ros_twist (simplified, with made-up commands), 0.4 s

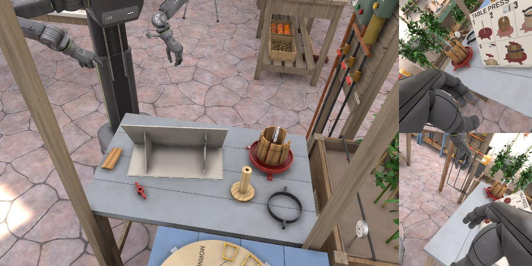R 362 -264 1101, -23 19 -96, 62 78 0, 69, tips 12 -2 105, 20 80 105, 5 80 105, -9 33 55, -18 33 50. L 471 91 1062, 0 -2 -100, -95 -30 0, 23, tips 13 -22 104, 20 -57 105, 5 -57 105, -8 -34 55, -18 -33 50. Base. Camera 1583 -570 1837, -58 43 -69, 57 82 3

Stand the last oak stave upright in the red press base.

right_twist: {linear: {x: 0.001, y: 0.001, z: 0.000}, angular: {x: 0.00, y: 0.00, z: 0.00}}
right_gripper: {position: 0.070}
right_thumb: {thumb_x: 0.000, thumb_y: 0.000, thumb_z: 0.000}
right_index: {index_x: 0.000, index_y: 0.000, index_z: 0.000}
right_middle: {middle_x: 0.000, middle_y: 0.000, middle_z: 0.000}
right_ring: {ring_x: 0.000, ring_y: 0.000, ring_z: 0.000}
right_little: {little_x: 0.000, little_y: 0.000, little_z: 0.000}
left_twist: {linear: {x: 0.001, y: 0.001, z: 0.000}, angular: {x: 0.00, y: 0.00, z: 0.00}}
left_gripper: {position: 0.023}
left_thumb: {thumb_x: 0.000, thumb_y: 0.000, thumb_z: 0.000}
left_index: {index_x: 0.000, index_y: 0.000, index_z: 0.000}
left_middle: {middle_x: 0.000, middle_y: 0.000, middle_z: 0.000}
left_ring: {ring_x: 0.000, ring_y: 0.000, ring_z: 0.000}
left_little: {little_x: 0.000, little_y: 0.000, little_z: 0.000}
cmd_vel: {linear: {x: -0.076, y: -0.095}, angular: {z: 0.010}}
